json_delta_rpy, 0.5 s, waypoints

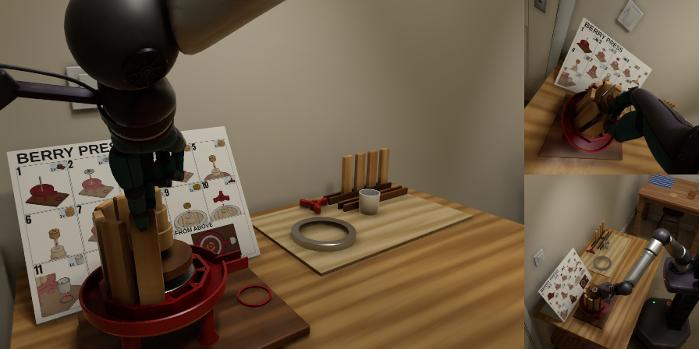R 570 317 233, 11 -5 -99, 82 -56 12, 7, tips 15 36 124, 23 58 125, 7 57 125, -10 43 56, -22 42 51. Base. Camera 187 526 402, 64 -71 -29, -75 -66 -3

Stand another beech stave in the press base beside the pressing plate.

{"arm": {"position": {"x": -0.1, "y": 0.3, "z": -14.3}, "grip": 0.00, "thumb": {"thumb_x": 0.5, "thumb_y": 18.1, "thumb_z": -6.4}, "index": {"index_x": -0.6, "index_y": -8.6, "index_z": -3.0}, "middle": {"middle_x": -0.7, "middle_y": -9.8, "middle_z": -4.8}, "ring": {"ring_x": -0.1, "ring_y": 0.2, "ring_z": -0.1}, "little": {"little_x": 0.7, "little_y": -0.8, "little_z": 0.7}}, "base": {"forward": -0.1, "left": -0.1, "turn_left": 0.0}}
